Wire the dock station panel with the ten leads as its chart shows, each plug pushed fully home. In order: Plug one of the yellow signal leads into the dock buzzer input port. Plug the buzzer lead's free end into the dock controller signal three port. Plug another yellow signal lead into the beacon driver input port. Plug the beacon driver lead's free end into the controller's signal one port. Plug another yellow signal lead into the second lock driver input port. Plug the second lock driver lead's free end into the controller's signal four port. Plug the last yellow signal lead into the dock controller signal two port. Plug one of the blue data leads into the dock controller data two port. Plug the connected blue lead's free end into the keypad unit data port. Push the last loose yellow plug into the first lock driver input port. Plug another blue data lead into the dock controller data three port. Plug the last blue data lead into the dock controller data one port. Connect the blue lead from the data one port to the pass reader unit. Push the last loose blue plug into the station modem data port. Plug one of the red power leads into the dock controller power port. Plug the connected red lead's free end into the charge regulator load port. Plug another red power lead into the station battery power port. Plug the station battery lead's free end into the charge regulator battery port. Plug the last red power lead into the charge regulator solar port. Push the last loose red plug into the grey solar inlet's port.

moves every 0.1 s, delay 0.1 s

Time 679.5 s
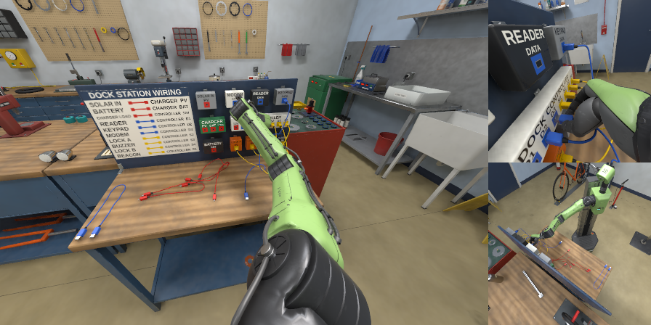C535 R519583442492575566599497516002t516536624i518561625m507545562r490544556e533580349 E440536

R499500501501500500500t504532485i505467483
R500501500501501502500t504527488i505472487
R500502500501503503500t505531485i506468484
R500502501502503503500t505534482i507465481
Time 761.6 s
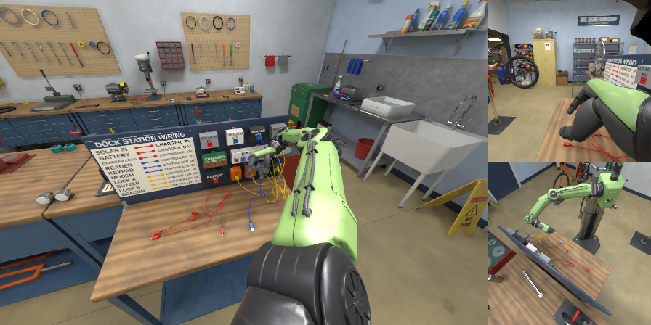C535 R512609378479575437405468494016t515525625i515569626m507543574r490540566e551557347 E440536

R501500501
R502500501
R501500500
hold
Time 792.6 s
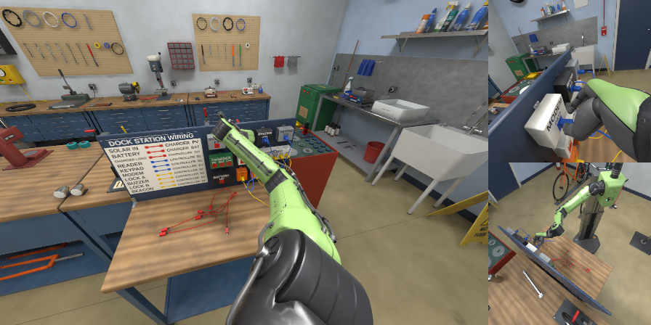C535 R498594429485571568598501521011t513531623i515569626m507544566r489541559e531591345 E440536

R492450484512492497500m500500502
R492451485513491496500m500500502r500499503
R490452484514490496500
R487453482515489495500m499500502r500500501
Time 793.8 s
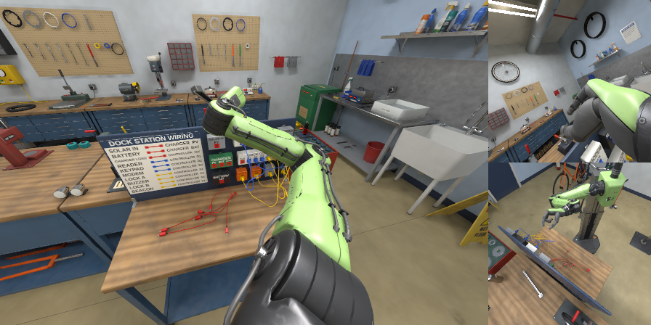C535 R482539404458531585576461552014t515527624i515567626m506544574r490540566e548569347 E440536

hold
hold
hold
hold
B500500504
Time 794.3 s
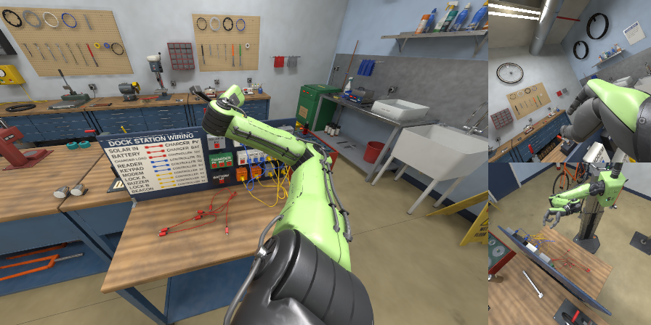C535 R481539403457530585575460552014t515527624i515567626m506544574r490540566e548569347 E440536

B499500514
B497500528
R498500499 B496500542
B496500554
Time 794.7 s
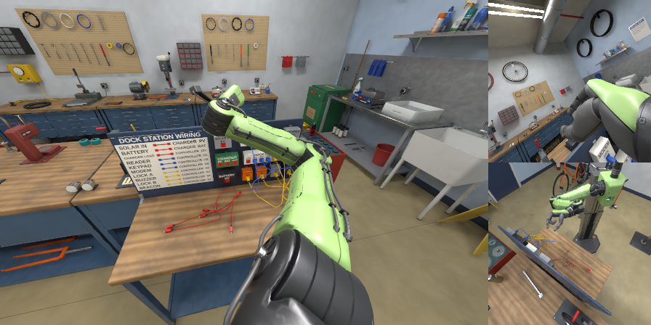C535 R481539403457530585575460553014t515527624i515567626m506544574r490540566e549569346 E440536

R498500499500500499500 B495500563
B494500570
R499500499500500500500 B494500573
B494500572
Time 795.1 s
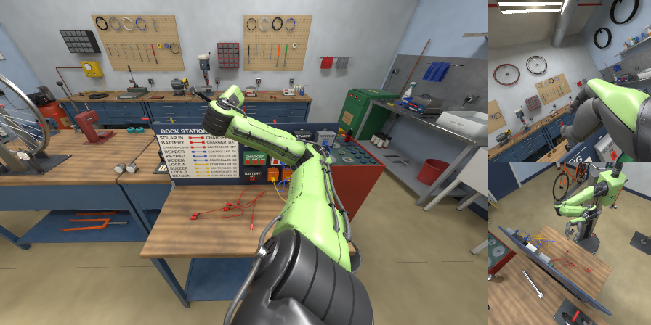C535 R481539403457531585575460553014t515527624i515567626m506544574r490540566e551569346 E440536

B494500567
B495500561
B496500552
B497500540
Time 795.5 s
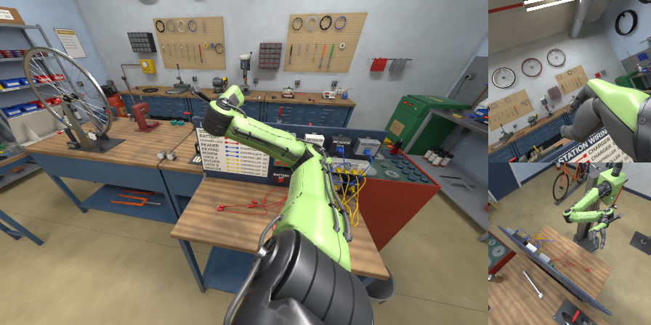C535 R481539403457531585575460553014t515527624i515567626m506544574r490540566e550569346 E440536

R501500500 B498500525
B499500511
R502499500
hold
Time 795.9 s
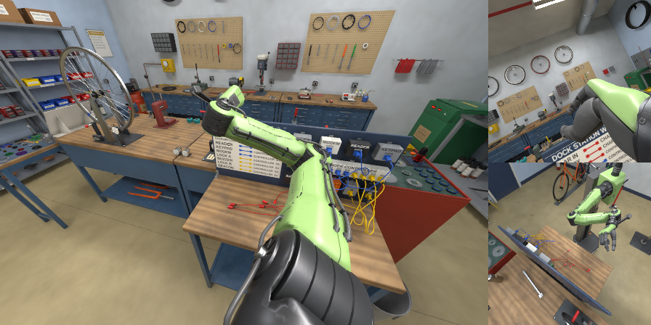C535 R481539403457531585575460553014t515527624i515567626m506544574r490540566e548569347 E440536

R500500500500500500500
R499500500
hold
hold
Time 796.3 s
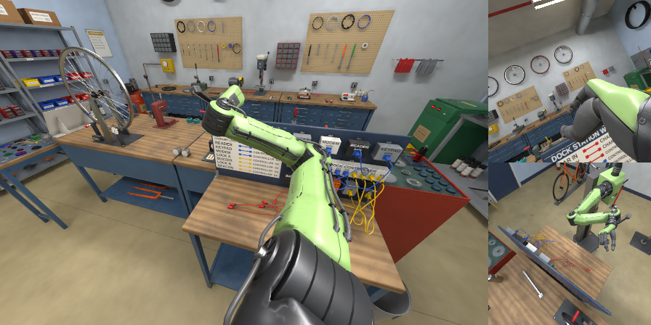C535 R481539403457531585575460553014t515527624i515567626m506544574r490540566e548569347 E440536

hold
R500504500e500505500
R500512500e500512500
R500518500e500518500
R500518500e500519500
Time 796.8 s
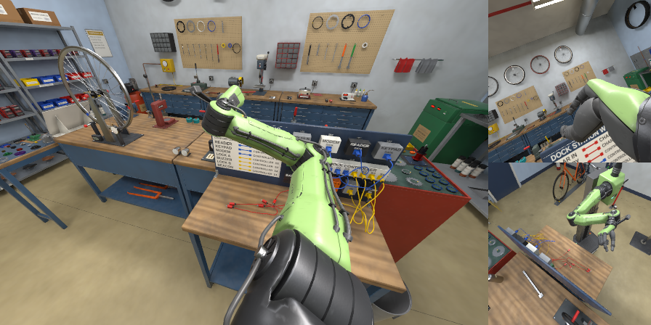C535 R481539403457531585575460553014t515527624i515567626m506544574r490540566e548569347 E440536

R500513500e500514500
hold
hold
hold
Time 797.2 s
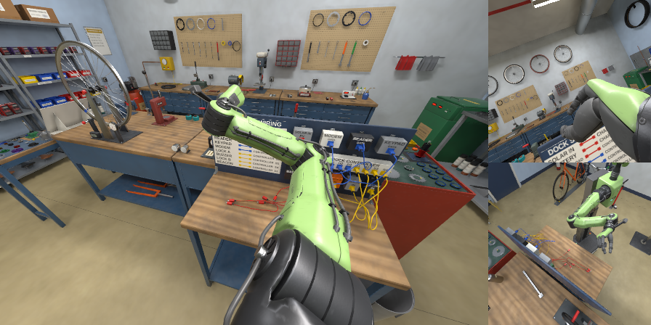C535 R481539403457531585575460552014t515527624i515567626m506544574r490540566e548569347 E440536

hold
hold
R493508507500497495500t500498500i500502499
R485516516501493490500
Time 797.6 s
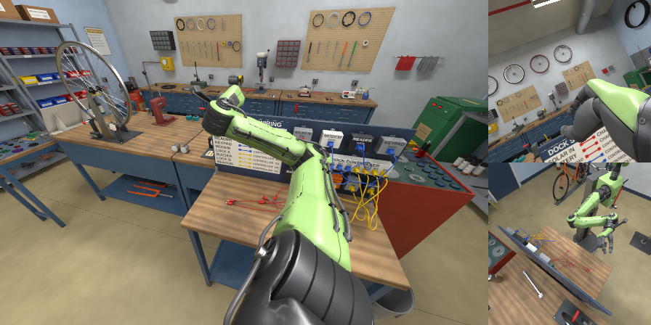C535 R481539404457531585574459553014t515527624i515567626m506544574r490540566e548569347 E440536

R479528524501489485500
R475538528500486481500
R475545528499484480500
R478549525499483480500
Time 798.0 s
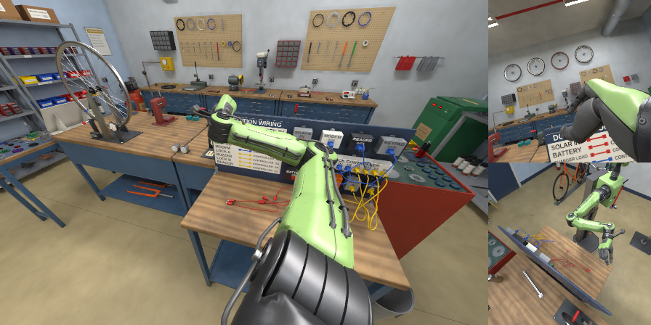C535 R471553414452542577552443564016t515525624i515569625m506544575r490540566e551568346 E440536

R482553520498482481500
R485555516497482483500
R489557512495482484500
R493561510495481485500
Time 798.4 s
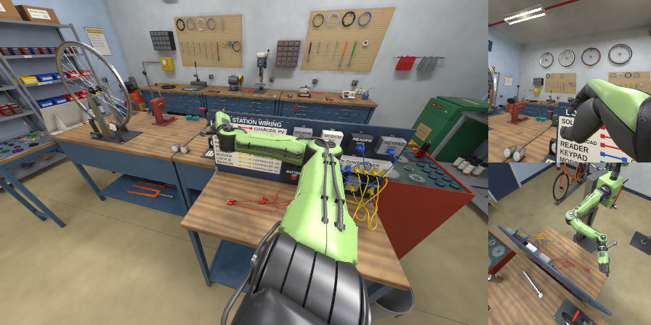C535 R464576422447558562517436575016t515525624i515569625m506544575r490540566e553564345 E440536

R498559506494481487500
R503558501493481490500
R506555497493481493500
R510551494493481495500
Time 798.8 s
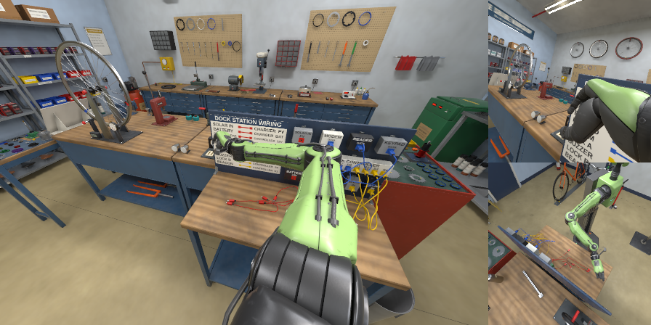C535 R464603423444572541484442580016t515525624i515569625m506544575r490540566e555568344 E440536

R517549493494482495500
R524548492495483494500
R532544492496485493500
R539541492497486490500
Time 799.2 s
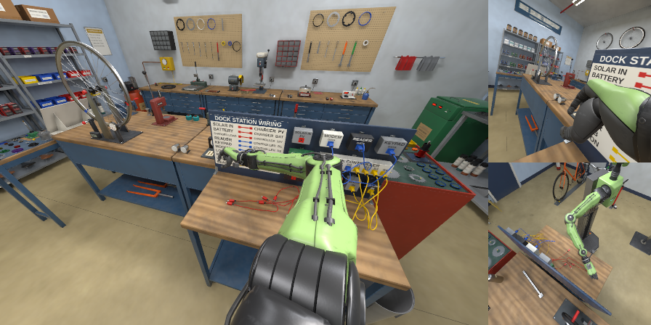C535 R470622420442578521461450577016t515525624i515569625m506544575r490540566e557575342 E440536

R544536493498487489500
R548530493499487488500
R551525493500487486500
R552520493500487486500
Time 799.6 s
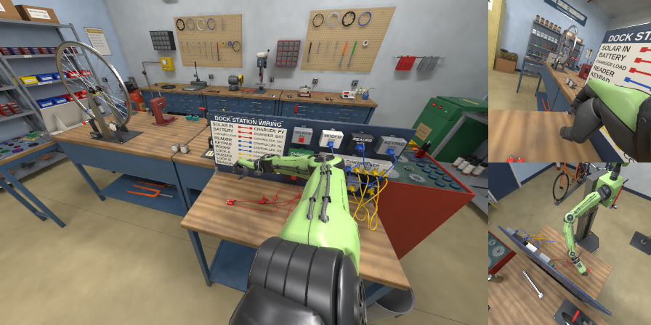C535 R493640416454588507436461567016t515525624i515569625m506544575r490540566e559575340 E440536

R553514492499487485500
R555510491499486484500
R556507491500486484500
R555506490500486484500
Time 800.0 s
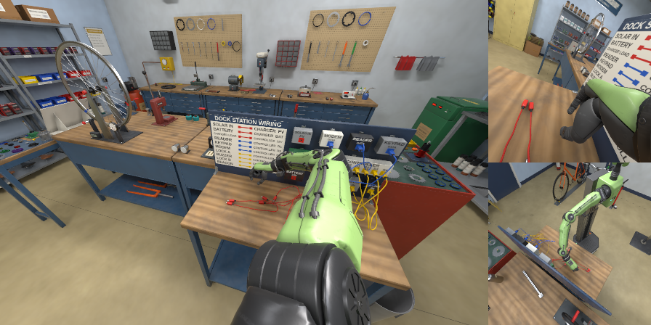C535 R518647412474597500417478552017t515525624i515569625m506544575r490540566e560570341 E440536

R553510488501487483500
R548516488502488483500
R531520491503493487500
R514520495504499492500
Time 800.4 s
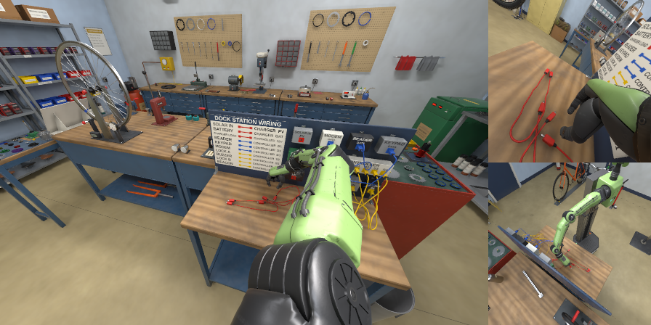C535 R541652408498600500407498535017t515525624i515569625m506544575r490540566e560567342 E440536

R505513497503501496500
R501504499
R499500500501500499500
hold
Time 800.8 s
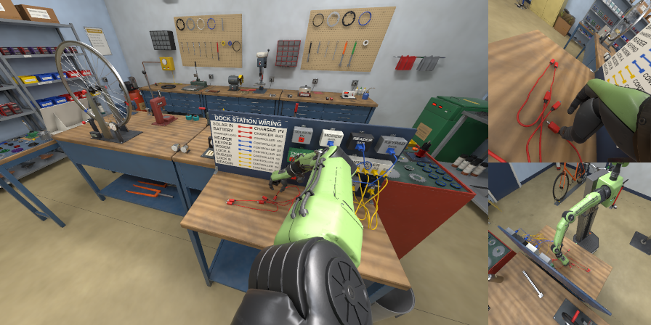C535 R543657407502600503407501536017t515525624i515569625m506544575r490540566e561568341 E440536

hold
R499503500501502499500
R500508500502504497500
R500515500503505496500
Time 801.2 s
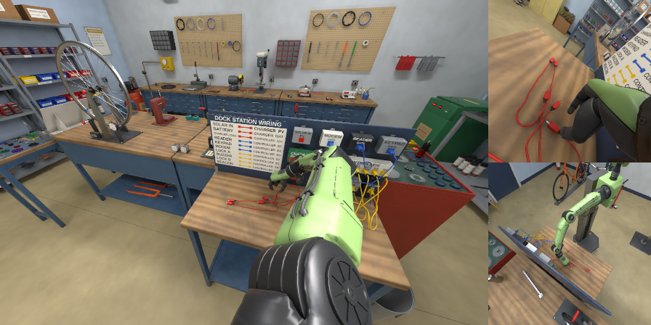C535 R543658407504600504407502537017t515525624i515569625m506544575r490540566e561568341 E440536

R499520500505507495500
R499523500508507493500
R499523499510506493500
R500518498509505496500
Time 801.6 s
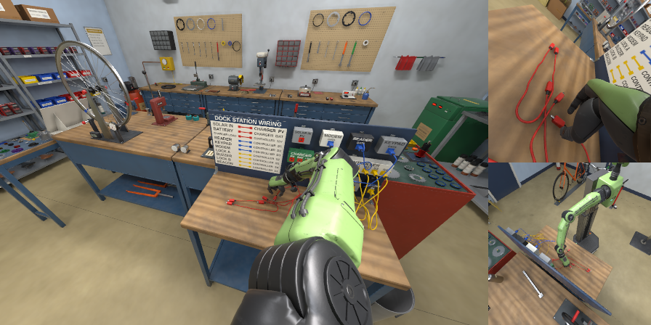C535 R543667408514598513412506546017t515525624i515569625m506544575r490540566e562569340 E440536

R500513498507503499500
R499507499504501500500
hold
hold
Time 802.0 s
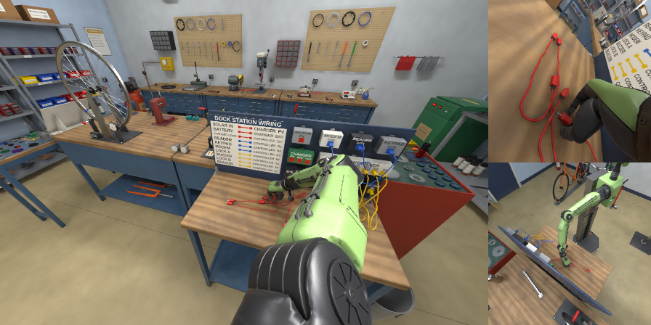C535 R543672407516597520414504550017t515525624i515569625m506544575r490540566e565573337 E440536

R500500500
Rt500503500i500497500
R501501500501501501500t501503500m500500499
R501502500502501501500t501511498i501490498m500500497r500500498
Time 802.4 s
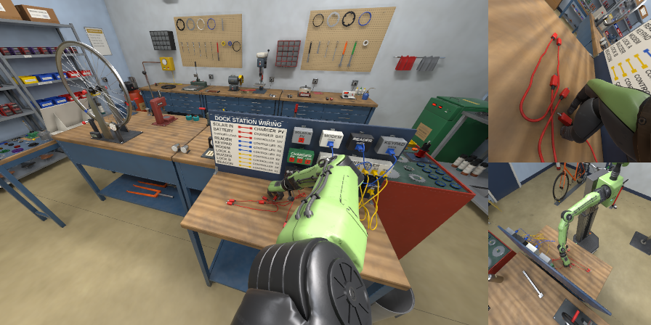C535 R543672407516596521414504550015t515526624i515568625m506544574r490540566e565573337 E440536

R500502500t500503500i500496500m500499500r500500501
Rt500502501m500500501r500500501
Rt500500501i500500501
Rt500502501i500499501
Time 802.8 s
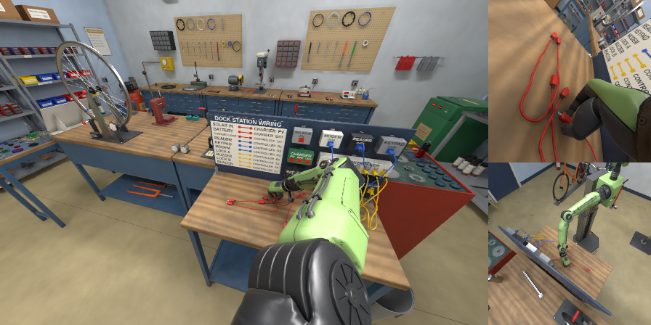C535 R544673408516596522414502551007t515531624i516561625m506543574r490540566e566574336 E440536

Rt500504500i500498501
Rt500505500i500497501
Rt500501500i500499500
Rt501511496i502490496m500500499r500500498
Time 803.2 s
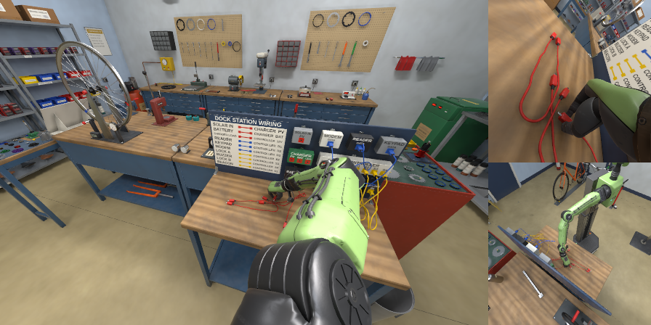C535 R543672408516596522414502551003t515533625i516560626m506544574r490540566e566574337 E440536

Rt502522491i504480491m500500497r500500497
Rt503528488i505474488
Rt503526489m500500497r500500497
Rm500500497r500500497
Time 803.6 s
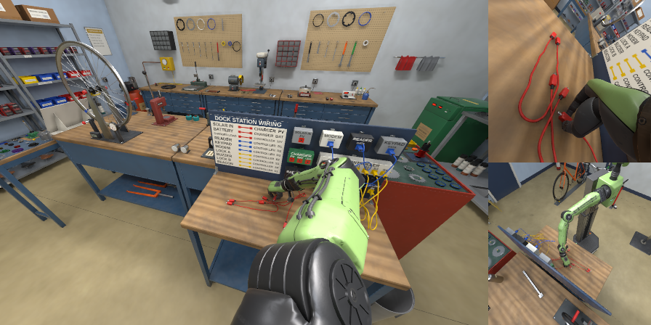C535 R543673408516596522414502551000t515536624i516559625m506544571r490541563e566574336 E440536

Ri505474488m500500497
Rm500500497r500500497
R501500500
R500496500497498501500i505475488m500500497r500501497
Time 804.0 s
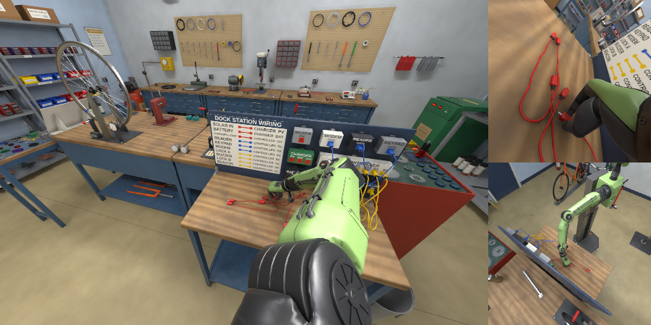C535 R543673408516596522414502551000t515536624i516559625m507544568r490541560e566574336 E440536

R498490499494497503500t503522491i504477490m500500497r500501497
R496482498490495504500t502514495i503485494m500500497
R495476496487493505500t501510497i501489496m500500497r500501498
R495474495486493505500t502512496i500487495m500501498
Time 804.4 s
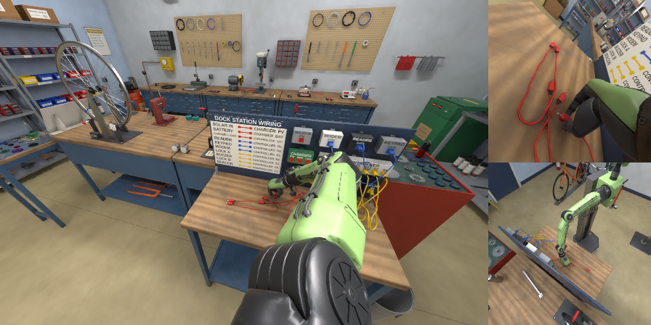C535 R542667407510599512411503545001t515536624i518559625m507544564r490542557e564571338 E440536

R496474494487494505500t503515495i502484494r500501499
R497479495490495504500t503519493i503482492
R498486496494497503500t503521492i504479491
R499493497t502519493i503481492
